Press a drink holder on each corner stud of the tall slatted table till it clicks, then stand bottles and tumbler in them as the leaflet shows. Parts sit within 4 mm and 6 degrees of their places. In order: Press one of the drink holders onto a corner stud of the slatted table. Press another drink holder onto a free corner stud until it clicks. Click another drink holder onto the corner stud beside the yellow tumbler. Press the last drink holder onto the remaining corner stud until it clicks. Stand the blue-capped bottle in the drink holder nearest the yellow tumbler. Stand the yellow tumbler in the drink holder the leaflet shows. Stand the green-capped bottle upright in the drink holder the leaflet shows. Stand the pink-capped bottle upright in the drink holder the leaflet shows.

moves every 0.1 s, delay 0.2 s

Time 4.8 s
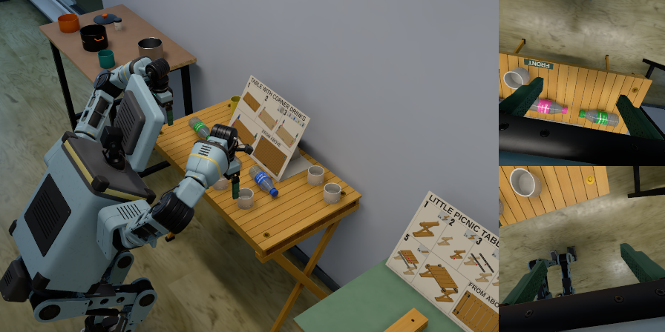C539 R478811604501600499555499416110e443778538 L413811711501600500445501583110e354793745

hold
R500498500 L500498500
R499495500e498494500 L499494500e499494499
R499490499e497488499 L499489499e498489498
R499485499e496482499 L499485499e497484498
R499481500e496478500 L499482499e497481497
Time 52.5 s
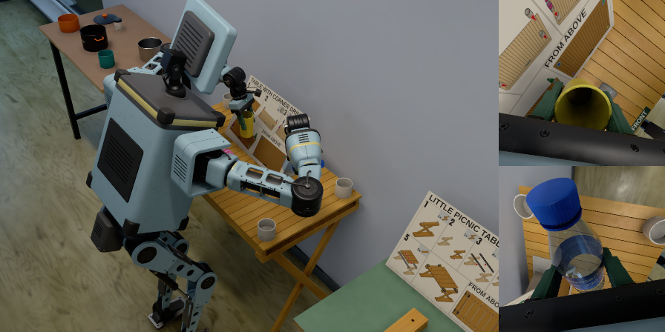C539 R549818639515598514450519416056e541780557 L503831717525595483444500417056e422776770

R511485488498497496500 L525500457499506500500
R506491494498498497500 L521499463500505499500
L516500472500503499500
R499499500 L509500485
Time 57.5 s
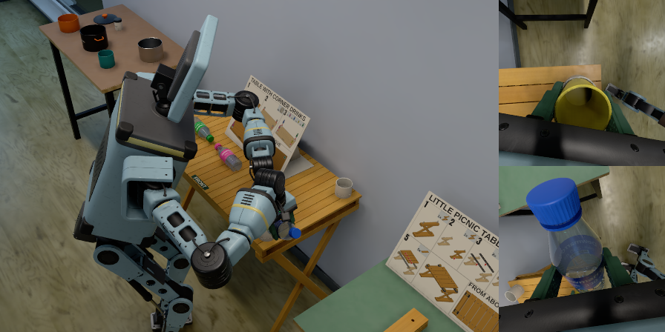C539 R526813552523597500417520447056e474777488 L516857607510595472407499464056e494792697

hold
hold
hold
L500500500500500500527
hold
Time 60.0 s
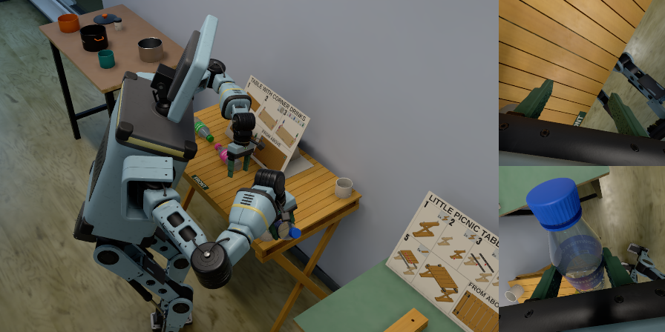C539 R526813552523597500417520447056e474777488 L485850675486597479439475424083e456783754

L477503554515502507500
L477503554515504507500
L477503554514505506500e474494510
L477503554514507506500e475492509
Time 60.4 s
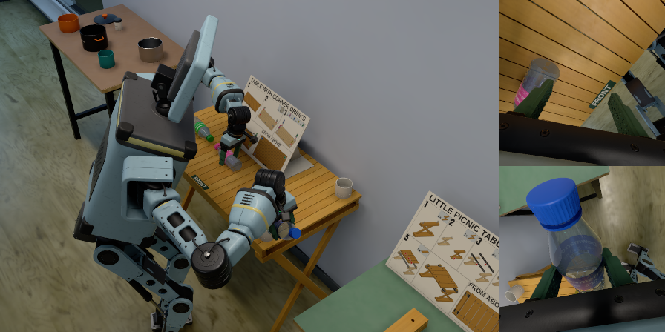C539 R526813552523597500417520447056e474777488 L475852698477597500441486421083e444781760

L478502553513508507500e474497508
L478502553513508507500e473499507
L478502554513509506500e471498506
L478502554512510506500
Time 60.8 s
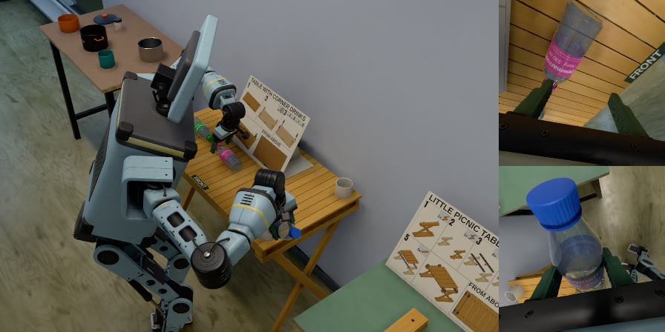C539 R526813552523597500417520447056e474777488 L464853724468592524433496426083e432779764

L478502553511511507500
L479502552510511507500
L481502550509511506500
L483501543508510505500
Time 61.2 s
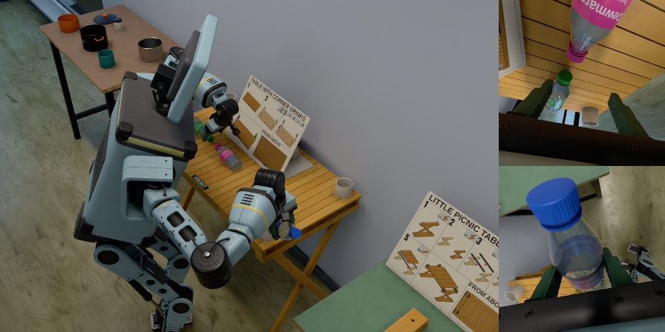C539 R526813552523597500417520447056e474777488 L456854744465584541424500435083e418778766

L486501534506508504500
L493500520504505503500
L498500507
hold
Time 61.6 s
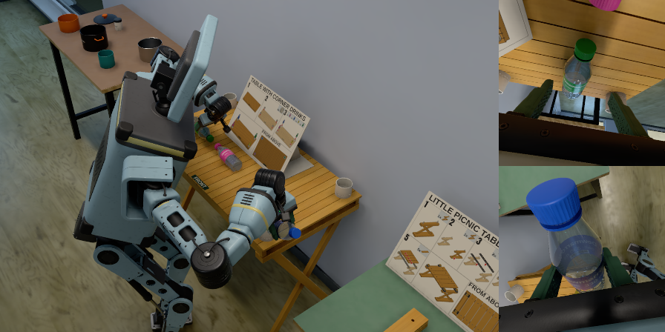C539 R526813552523597500417520447056e474777488 L449854760465577553417500445083e409777766

hold
L496514510
L491527520
L488532524
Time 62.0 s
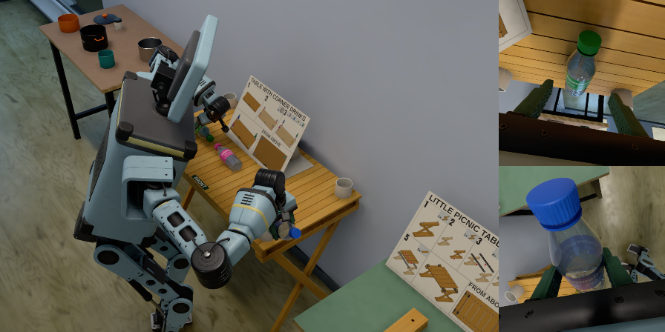C539 R526813552523597500417520447056e474777488 L449855761465576554416500446083e409777766

L488530522
L489526518499501499500
L491520514
L494511509
